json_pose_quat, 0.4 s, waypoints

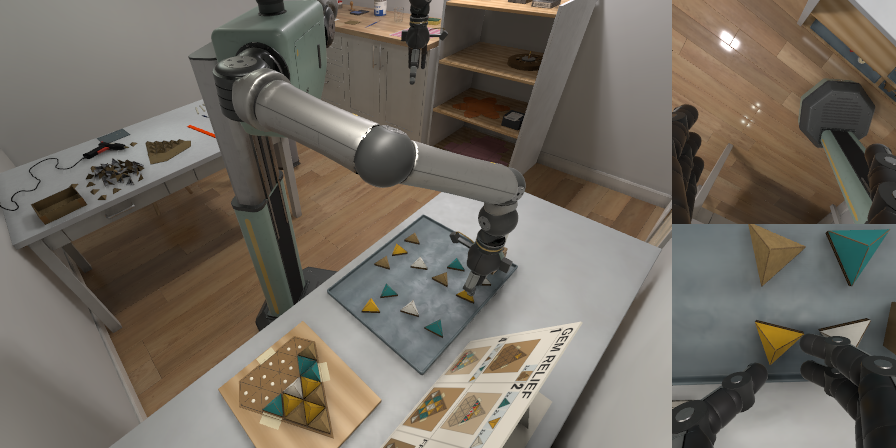R 616 -260 908, 0 1 -100, 49 87 1, 26, tips 0 -22 145, 23 21 147, 0 21 147, -23 102 129. L 367 424 1193, 0 0 -100, 0 -100 0, 126, tips 0 76 145, 23 -74 147, 0 -74 147, -23 -74 147. Base. Camera 465 -870 1653, -24 69 -68, 96 26 -7
{"right": {"position": [0.616, -0.260, 0.908], "rotation": [0.000, 0.254, 0.967, 0.003], "gripper": 0.026, "thumb": [0.000, -0.022, 0.145], "index": [0.023, 0.021, 0.147], "middle": [0.000, 0.021, 0.147], "ring": [-0.023, 0.102, 0.129]}, "left": {"position": [0.367, 0.424, 1.193], "rotation": [0.001, 1.000, 0.000, -0.001], "gripper": 0.126, "thumb": [0.000, 0.076, 0.145], "index": [0.023, -0.074, 0.147], "middle": [0.000, -0.074, 0.147], "ring": [-0.023, -0.074, 0.147]}, "base": [0.000, 0.000, 0.000]}

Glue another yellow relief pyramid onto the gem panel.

{"right": {"position": [0.610, -0.261, 0.879], "rotation": [0.048, 0.268, 0.961, -0.046], "middle": [0.000, 0.020, 0.147]}, "left": {"position": [0.367, 0.424, 1.194]}}
